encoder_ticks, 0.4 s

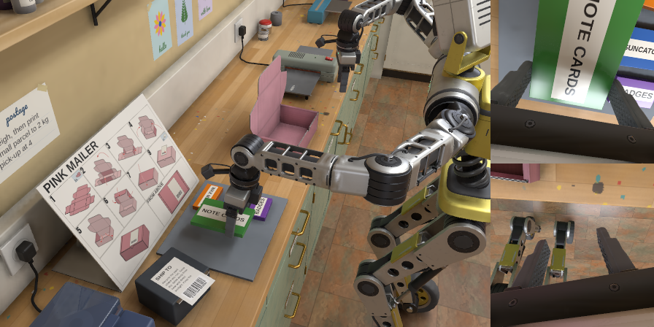R joints 117 44 -103 115 -70 88 -131, 377 -154 152, 0 0 -100, 33 -94 0, 60. L joints 114 72 -118 80 -83 78 -171, 472 489 75, 14 1 -99, 5 -100 0, 92. Torso joints 372. Base. Camera 132 1244 862, 31 -74 -60, -92 -39 0
3379,2551,881,3362,1251,3047,560,60,3340,2862,702,2955,1104,2934,107,92,372,0,0,2048

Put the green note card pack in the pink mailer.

3377,2552,880,3363,1249,3045,560,60,3429,2827,708,3070,1103,3027,423,85,373,0,0,2048
